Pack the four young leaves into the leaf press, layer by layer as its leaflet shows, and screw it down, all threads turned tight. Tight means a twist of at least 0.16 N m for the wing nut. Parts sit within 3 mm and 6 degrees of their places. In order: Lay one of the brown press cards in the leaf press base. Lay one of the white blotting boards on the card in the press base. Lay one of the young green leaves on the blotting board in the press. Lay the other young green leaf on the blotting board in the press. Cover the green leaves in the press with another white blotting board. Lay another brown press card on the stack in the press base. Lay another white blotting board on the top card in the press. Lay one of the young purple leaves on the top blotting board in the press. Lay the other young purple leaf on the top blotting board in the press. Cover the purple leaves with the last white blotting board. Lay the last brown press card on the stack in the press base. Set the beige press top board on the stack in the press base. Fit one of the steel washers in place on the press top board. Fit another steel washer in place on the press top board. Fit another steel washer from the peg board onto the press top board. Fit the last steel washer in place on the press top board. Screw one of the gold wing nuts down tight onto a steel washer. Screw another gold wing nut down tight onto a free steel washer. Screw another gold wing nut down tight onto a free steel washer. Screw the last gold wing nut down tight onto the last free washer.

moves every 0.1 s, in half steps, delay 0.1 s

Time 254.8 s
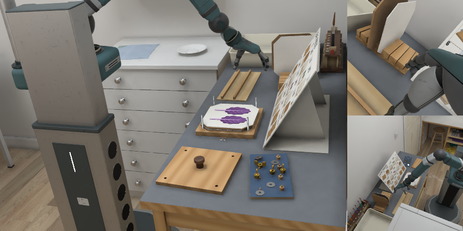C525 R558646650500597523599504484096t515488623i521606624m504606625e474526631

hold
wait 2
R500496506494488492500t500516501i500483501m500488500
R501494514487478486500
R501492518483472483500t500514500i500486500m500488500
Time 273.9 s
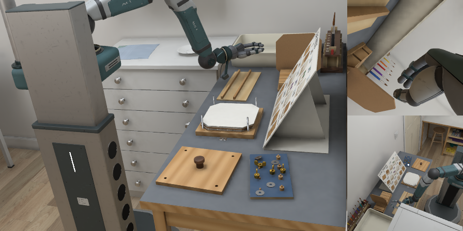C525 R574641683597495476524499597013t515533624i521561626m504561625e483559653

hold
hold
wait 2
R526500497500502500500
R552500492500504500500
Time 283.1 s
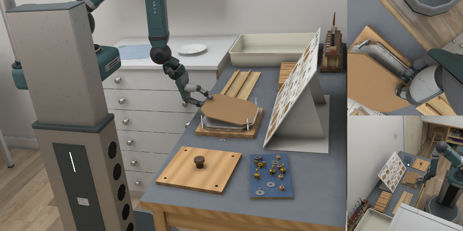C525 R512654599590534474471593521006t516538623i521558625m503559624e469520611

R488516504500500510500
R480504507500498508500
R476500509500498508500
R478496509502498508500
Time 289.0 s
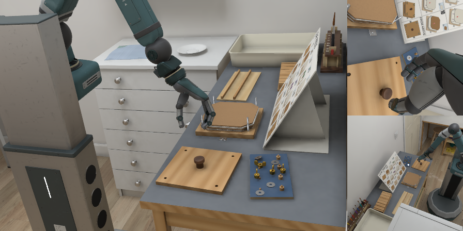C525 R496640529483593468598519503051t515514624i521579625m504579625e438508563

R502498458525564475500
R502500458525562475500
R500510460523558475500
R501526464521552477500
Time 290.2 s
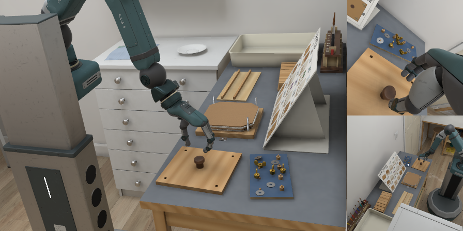C525 R498651518500600500583500444051t515514624i521579625m504579625e444517551

R502556502
R500546502
R498540502
R500534500
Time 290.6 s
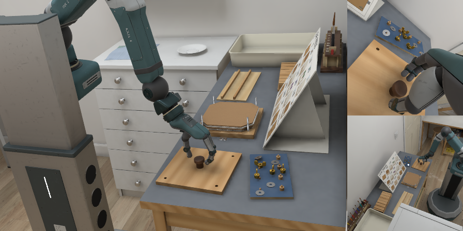C525 R498662519500600500583500444051t515514624i521579625m504579625e449525547

R500522500
R500508500
hold
Rt500507500i500495500m500494500
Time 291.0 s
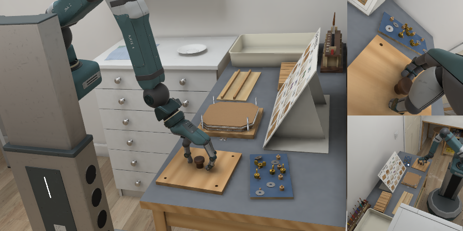C525 R498666519500600500583500444051t515514624i521579625m504579625e452529546

Rt500513500i500488500m500488500
Rm500488500
Rt500510500i500489500m500488500
Rt500509500i500490500m500495500
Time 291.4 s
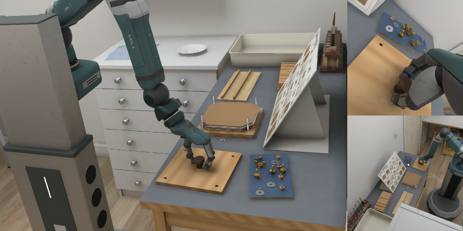C525 R498666519500600500583500444028t515525624i521568625m504568625e452529546

Rt500508500i500496500m500495500
Rt500497500i500496500m500496500
Rt501511496i500492497m500495498
Rt503525490i499483493m501492496
Rt503527490
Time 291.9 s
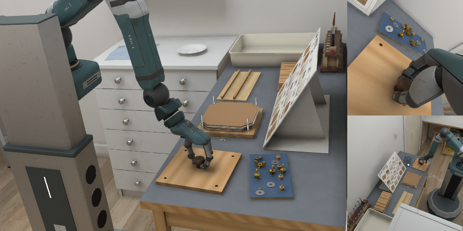C525 R498666519500600500583500444018t515529624i521561625m504561625e452529546

Rt502523492i499487495
Rt502523491i499486495m500493497
Rt502524491i499485494
hold
Rt502523491
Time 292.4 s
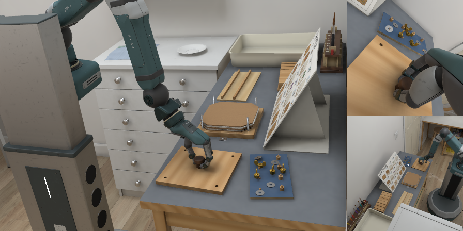C525 R498666519500600500583500444014t516532623i521560624m504561624e452529546

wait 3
R498498500
hold
Rt502524490i499484493m501491496
Rt502525490
Ri500483493
R500488502t503527489i500482493m501490496
R500470502
R500444500
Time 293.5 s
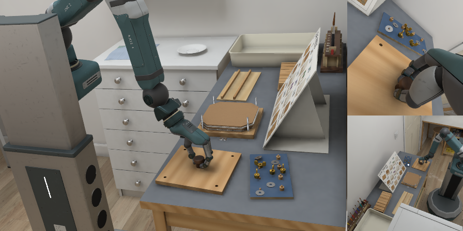C525 R498666519500600500583500444013t516533623i522560624m504562624e451528546

R500420500t502526489
R486410503500502500500t502524490i498484493
R462416507500504500500t502523491i498484494
R432440511500508500500t502522491i498485494m500490495
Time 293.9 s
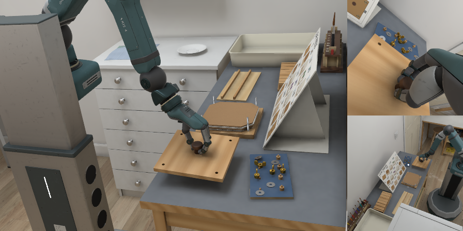C525 R497651519500600500582500443013t515533623i522560624m505562625e444517551

R406470514500512500500
R416492513500510500500t502521492
R454500508
R488500500
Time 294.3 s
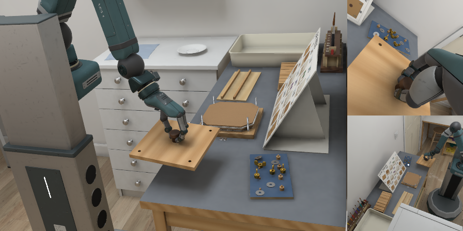C525 R481644522501600500579499438013t515533623i522560624m504562625e433508554

hold
hold
hold
Ri499486494m501491496
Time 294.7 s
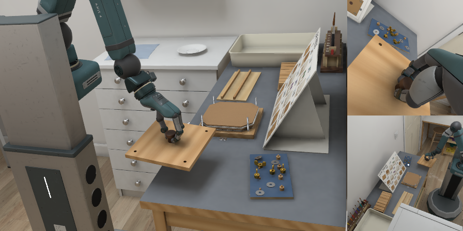C525 R480644522501600500578499438013t515533623i522560624m504562625e433508554

B506500500
B516500500
Rt503521492 B528500500
B539500500
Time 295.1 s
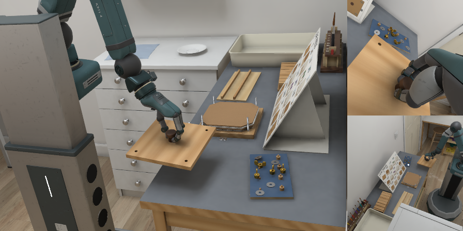C525 R480644524501600500578500438013t515533623i522560624m504562625e434508557

B549500501
B557500501
B563500501
Rt503522491i498485494m500490495 B567500500
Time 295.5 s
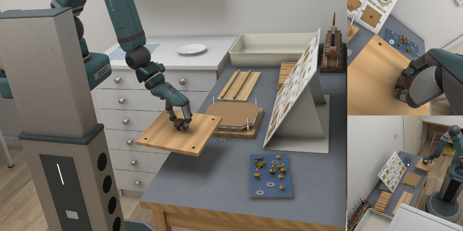C525 R486644539501600500578500438013t515533623i522560624m504562625e440508575

B570500500
B570500500
B566500501
Rt502523491i499484494 B561500501
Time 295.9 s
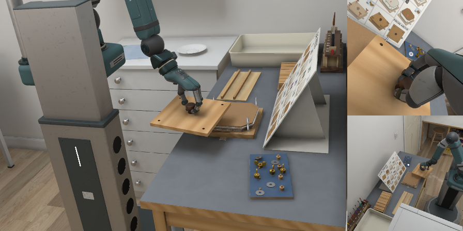C525 R497644569501600500578499438013t516533623i521560624m503562624e450508601

B555500500
B547500500
B537500500
B525500500
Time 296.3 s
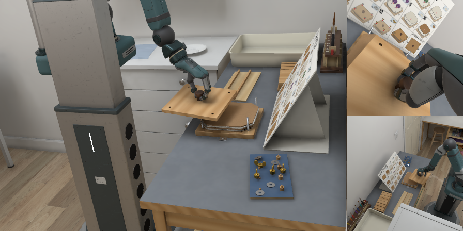C525 R505644591501600500578499438013t516533623i522560624m503562624e458508623

B513500500
Rt502522492i498485494
hold
hold
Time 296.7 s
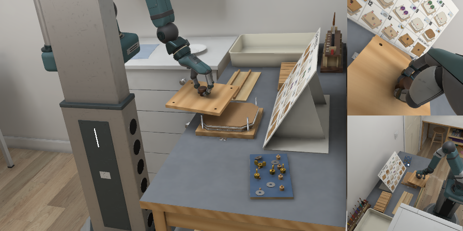C525 R508644598501600500579499438013t515533623i522560624m503562624e460508630

hold
hold
hold
R515500475490492498500
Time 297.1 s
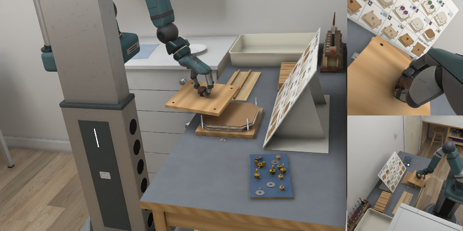C525 R508644598501600500579499438013t515533623i521560624m503562624e460508630

R528502455480486497500t502521492
R523502461484490499500
R509500484
hold
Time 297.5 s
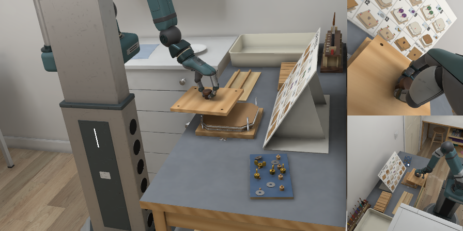C525 R512645591502600491582493443013t515533623i521560624m503562624e462510627

hold
R526498495498496500500
R554500492498492500500
R568500492498492500500
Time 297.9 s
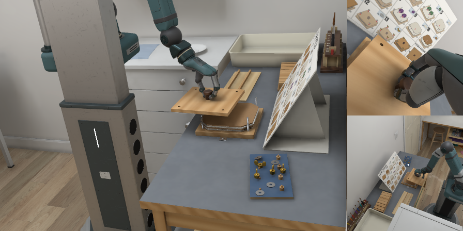C525 R513645590502599490583493445013t515533623i521560624m503562624e463511627

R566500492498492498500
R552508494
R538514497500496500500
R520510499500498500500
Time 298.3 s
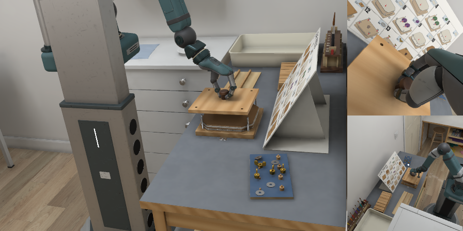C525 R526646588503599489586492449013t515533623i521560624m503562624e469515626

R508502500
hold
hold
R468492513502504500500
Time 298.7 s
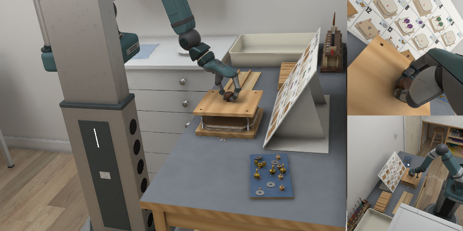C525 R529647588503599490586492450013t515533623i521560624m503562624e471517626

R437486526504508500500
R419482533504510498500
R425484529504508500500
R453490518502506500500
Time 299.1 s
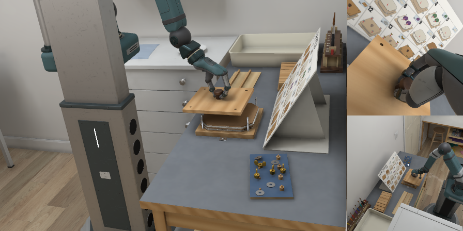C525 R519645592504600491584492446013t515533623i521560624m503562624e466513627

hold
hold
R500498498500500502500
hold
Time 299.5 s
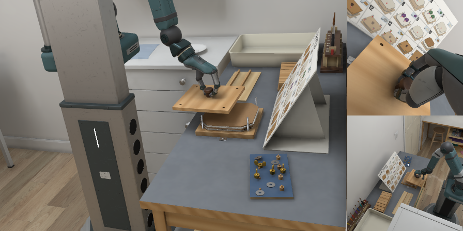C525 R513644595504600492582492444013t515533623i521560624m503562624e463510628

hold
Rt501521492m501490495
B494500500
B487500500
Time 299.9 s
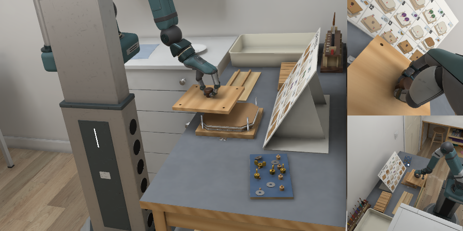C525 R513644595503600492583493444013t515533623i521560624m503562624e463510628

B484500500
hold
hold
hold
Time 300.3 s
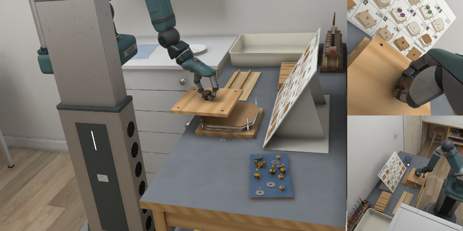C525 R511644590503600493583493444013t515533623i521560624m503562624e461510624

R500498502
hold
hold
R500498502
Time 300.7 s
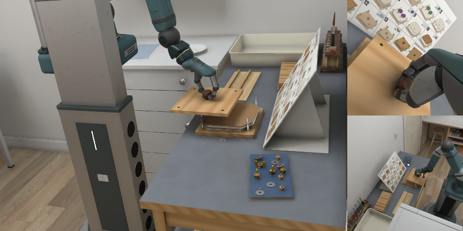C525 R511644590503600493583493444013t515533623i521560624m503562624e462510624

hold
hold
hold
R504498500500500500500
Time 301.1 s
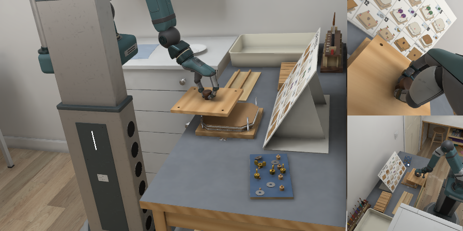C525 R511644590503600492583493444013t515533623i521560624m503562624e462510624

R528498497500498500500
R552500492500494500500
R568500490500492498500
R568502492500494498500
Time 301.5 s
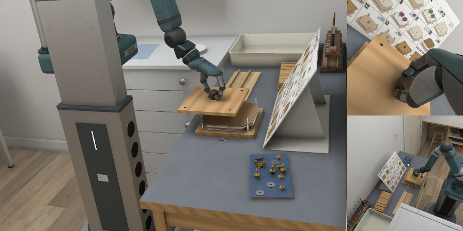C525 R518645589503600493584493446013t515533623i521560624m503562624e464512624

R554508494500496498500
R538514497500496500500
R520512497
R508502500
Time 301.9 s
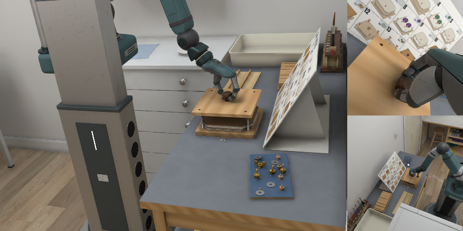C525 R528647588504600493586493449013t515533623i521560624m503562624e469516623

hold
hold
hold
R500500500
